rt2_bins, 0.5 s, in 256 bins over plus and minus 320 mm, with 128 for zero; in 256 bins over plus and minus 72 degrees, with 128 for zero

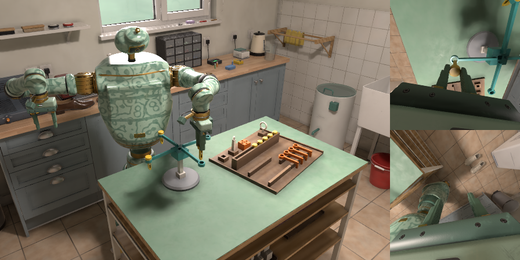R 336 -393 275, -1 0 -100, 1 -100 0, 60. L 629 221 260, 0 0 -100, -99 -16 0, 25. Base. Camera 1694 -29 904, -87 19 -47, 21 98 -1

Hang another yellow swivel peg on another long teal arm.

0 128 128 128 128 128 128 116 128 128 127 128 128 128 254 128 128 128
